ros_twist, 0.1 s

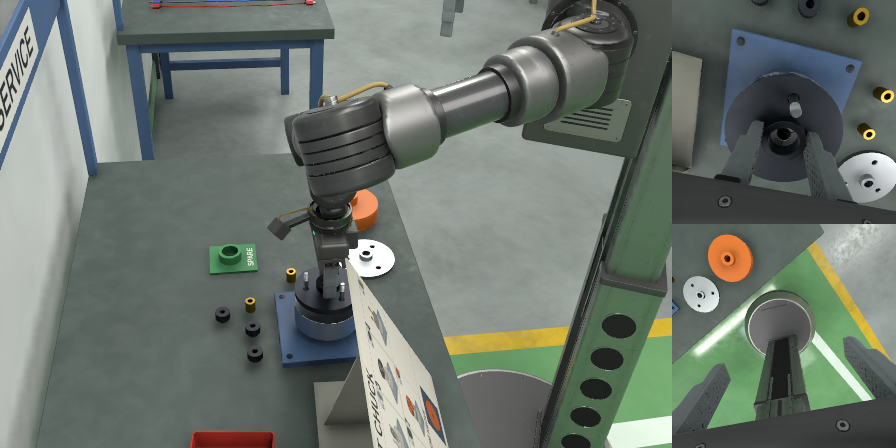R 300 -100 410, 0 0 -100, 0 -100 0, 110. L 392 350 110, 0 0 -100, 43 -90 0, 40. Base. Camera 130 1256 957, 21 -76 -61, -96 -29 3

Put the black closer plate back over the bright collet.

right_twist: {linear: {x: 0.000, y: 0.000, z: 0.000}, angular: {x: 0.00, y: 0.00, z: 0.00}}
right_gripper: {position: 0.110}
left_twist: {linear: {x: 0.000, y: 0.002, z: -0.022}, angular: {x: 0.00, y: 0.00, z: 0.00}}
left_gripper: {position: 0.030}
cmd_vel: {linear: {x: 0.000, y: 0.000}, angular: {z: 0.00}}
